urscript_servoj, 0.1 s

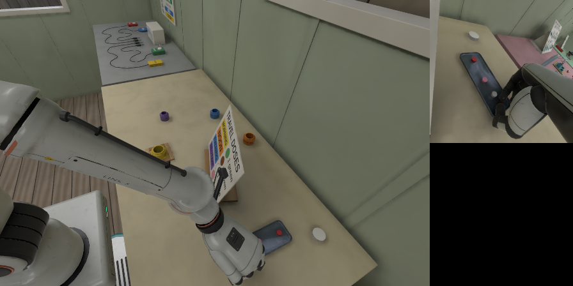R joints 14 6 133 -74 33 94, 510 -197 5, 1 0 -100, 50 -87 1, 0, tips 24 51 154, 26 81 157, 9 61 100, -14 57 89, -30 56 80. Torso joints 473. Base. Camera 368 -295 625, 32 61 -72, 90 -44 4
servoj([0.2460, 0.1062, 2.3238, -1.2894, 0.5761, 1.6324])
rq_move(255)
set_thumb([0.024, 0.051, 0.154])
set_index([0.026, 0.081, 0.157])
set_middle([0.009, 0.061, 0.100])
set_ring([-0.014, 0.057, 0.089])
set_little([-0.030, 0.056, 0.080])
set_torso([0.473])
set_base([0.000, 0.000, 0.0000])

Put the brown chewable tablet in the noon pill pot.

servoj([0.2456, 0.1035, 2.3217, -1.2818, 0.5785, 1.6227])
set_thumb([0.025, 0.056, 0.152])
set_index([0.027, 0.076, 0.155])
set_middle([0.009, 0.061, 0.096])
set_ring([-0.014, 0.058, 0.085])
set_little([-0.030, 0.057, 0.077])
set_base([0.000, 0.000, 0.0003])
